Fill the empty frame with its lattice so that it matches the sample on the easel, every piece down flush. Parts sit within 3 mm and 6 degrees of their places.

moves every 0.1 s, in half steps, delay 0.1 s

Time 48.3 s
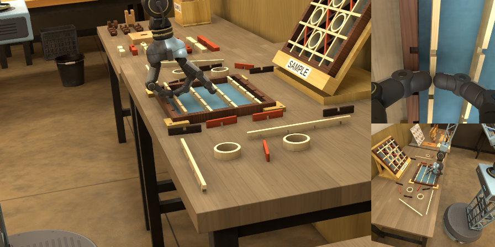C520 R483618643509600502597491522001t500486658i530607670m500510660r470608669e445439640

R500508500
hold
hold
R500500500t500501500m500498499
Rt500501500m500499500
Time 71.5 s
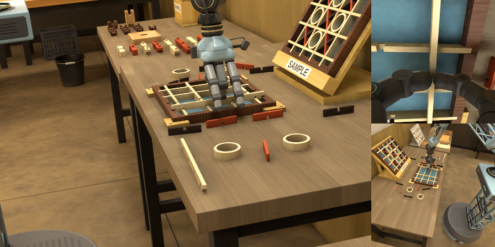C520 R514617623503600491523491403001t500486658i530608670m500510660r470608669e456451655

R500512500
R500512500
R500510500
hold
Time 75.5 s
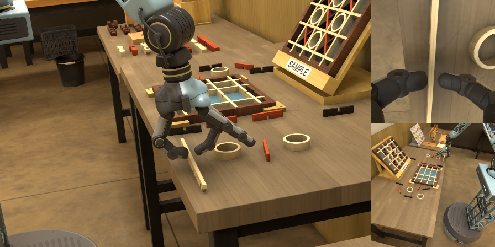C520 R494619532509600501598491518012t500481658i530622659m500516660r470625657e420465567

R500518502t500505500i500503497m500495500
Rt500504500m500495500
Rt500504500m500495500
Rt500504500m500496500
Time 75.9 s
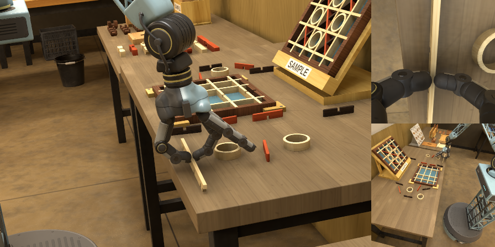C520 R494622532508600501598491518001t500486658i530621660m500511661r470625657e421467566

Rt500501498i500503497m500498498
Ri500500499m500496497r500496503
Ri500498502r500494505
Rt500503498i500497502m500495497r500493506
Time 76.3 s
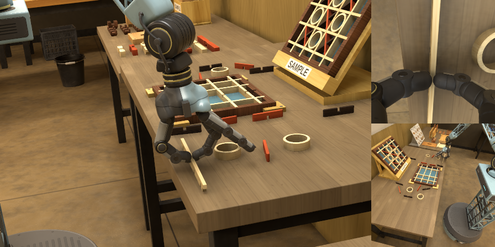C520 R494622532509600501598491518001t500486658i530619662m500510660r470622659e420467566

Ri500499501m500495498r500492506
R500480500i500499500r500492506
R500456502
R503438527500514500500i500501499r500495503
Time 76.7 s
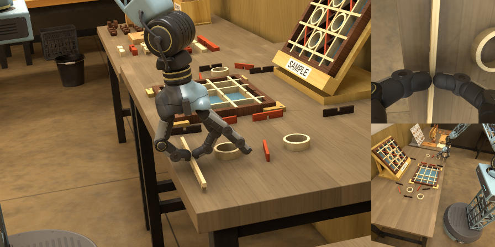C520 R495619532509600501598491518001t500486658i530615665m500510661r470614666e420466566

R508438565500532500500i500495503
R514452596500542500500i500493504r500496502
R515470613500546500500
R514488619500546502500
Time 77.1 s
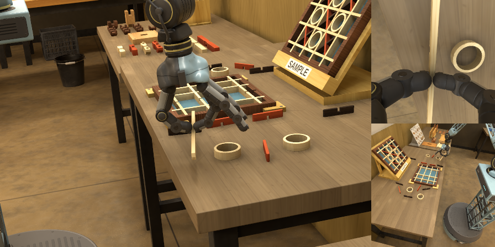C520 R496608546509600499599490496001t500486658i530610668m500510661r470609669e422453577

R516496621500546502500
R516498621502544500500
R515498617502544500500e542476591
R513500612500542502500e541480595
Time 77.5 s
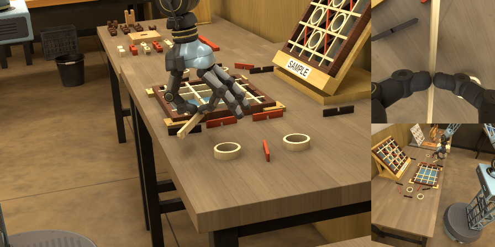C520 R500607571509600497592490463001t500486658i530608669m500510661r470608669e432445598

R515500613500542502500e542484602
R516500611500542500500e538486603
R514500609500542500500
R514500609500540502500
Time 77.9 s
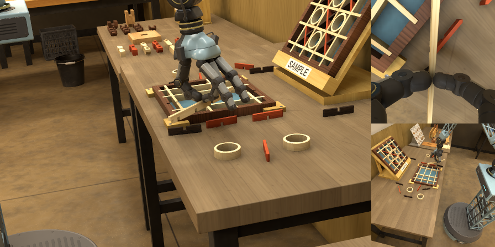C520 R503607594508600494577490437001t500486658i530608669m500510661r470608669e441441618

R516500611500540502500
R516500611500542500500
R514502610500542500500
R513506612500542500500
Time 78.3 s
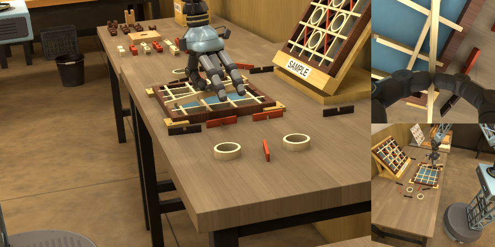C520 R507607617506600493554491416001t500486658i530608669m500510661r470608669e446440640

R514514609500540500500
R512522596500538500500
R508530565500528500500
R504532535500518500500
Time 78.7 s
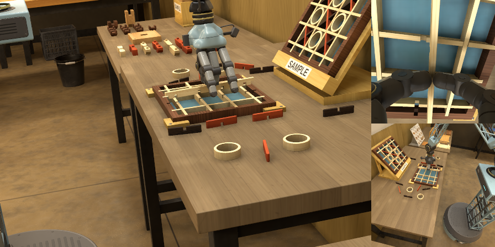C520 R509611638504600492528491404001t500486658i530608669m500510661r470608669e450443662

R502522511
hold
hold
R500498500500500500500
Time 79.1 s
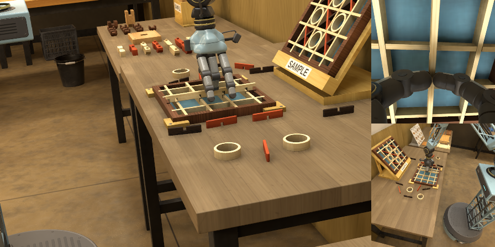C520 R510615640503600491523491403001t500486658i530608669m500510661r470608669e452447666

hold
hold
R500500498
R502502498
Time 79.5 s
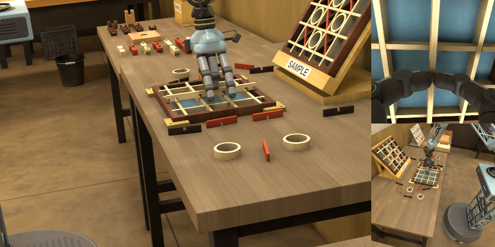C520 R510614641503600491523491403001t500486658i530608669m500510661r470608669e452447666

R502506498
R500510500
R498510500
R498512500
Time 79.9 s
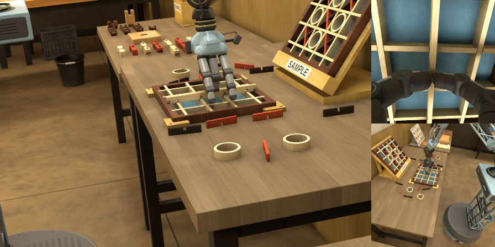C520 R510616640503600491523491403001t500486658i530608669m500510661r470608669e453448666

R500512500
R500512500
R500512500
R500512500
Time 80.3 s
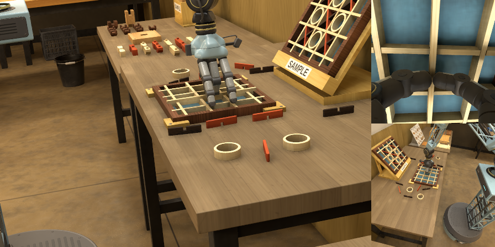C520 R510618640503600491523491403001t500486658i530608669m500510661r470608669e454449666

R500510500
hold
hold
hold
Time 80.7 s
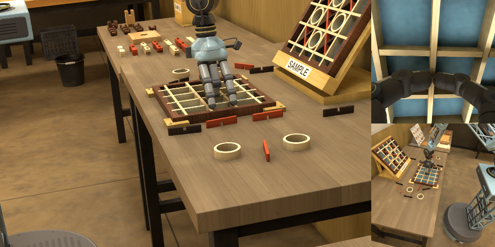C520 R510620640503600491523490403001t500486658i530608668m500510661r470608669e455451666

Ri500498501
Rt500501499i500500501m500498499
Rt500499500i500501500m500500501
R500498500i500500499m500501500
Rt500499500i500501499
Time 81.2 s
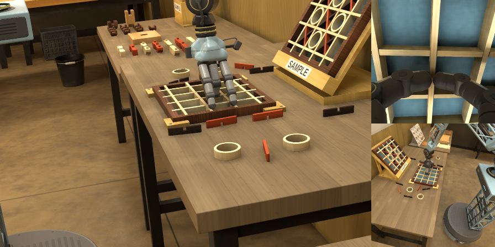C520 R510620640503600491523490403001t500486658i530609669m500510661r470608669e455451666

R500498500t500498500i500499500m500502500
R498494498t500497500i500503498m500504500r500503498
R496478489500502500500t500494500i500506496m500507500r500507496
R491462474500504500500t500496499i500509494m500506499r500511493
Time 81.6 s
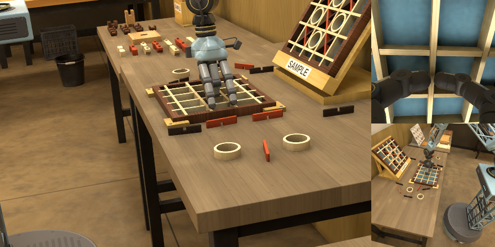C520 R510619640503600491523491403004t500484658i530609668m500512661r470608669e455450666

R480458435500506500500i500509494r500511492
R469466396500508500500i500508495r500508493
R463480371500508500500i500507495r500506495
R460492366502508500500i500505496
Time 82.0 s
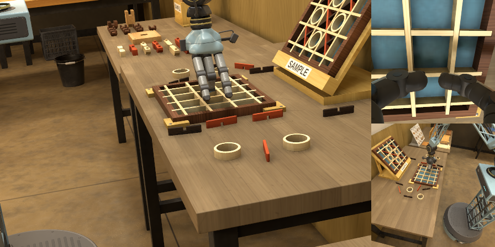C520 R506612628503600491519490402013t500480657i530620661m500517660r470620661e451444659

R460500366500510500500t500500501r500502498e489496398
R458506366500510500500e490504402
R462516379500508500500i500502498e494514413
R468528402500506500500r500501499e500522425
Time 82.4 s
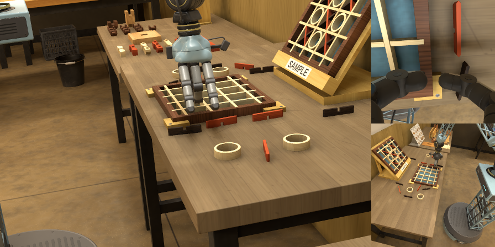C520 R497611600502600491513491401014t500480658i530623659m500517660r470623658e448443638

R481536439500506502500e509528451
R493536472
R499524494
hold
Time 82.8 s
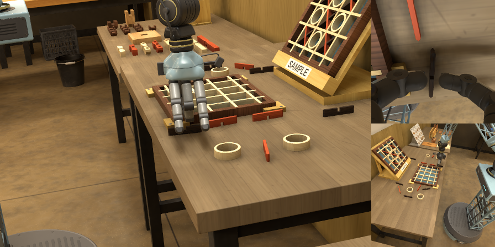C520 R493618586501600492509492401014t500480658i530623659m500517660r470625657e449448627

R498500500498500498500
R498500500
hold
R500500500t500502500i500502498m500498500
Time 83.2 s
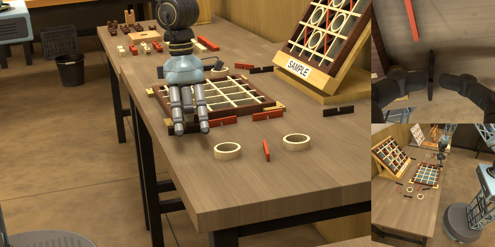C520 R493619585502600491509491401014t500480658i530623659m500517660r470625657e450449626

R500510500t500505500m500495500
R500518500
R500516500t500505500i500502498m500495500
Rt500504500m500495500
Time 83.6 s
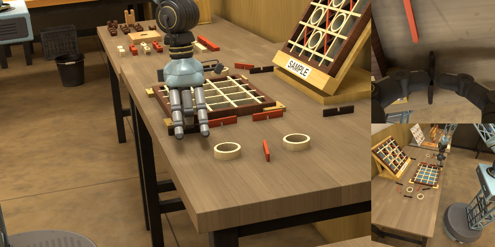C520 R493622585502600491509491401006t500484658i530622659m500513660r470625657e451450626

Rt500504500m500495500
Rt500504500m500495500
Rt500501500m500499500
Rt500501498i500502498m500497497r500498502
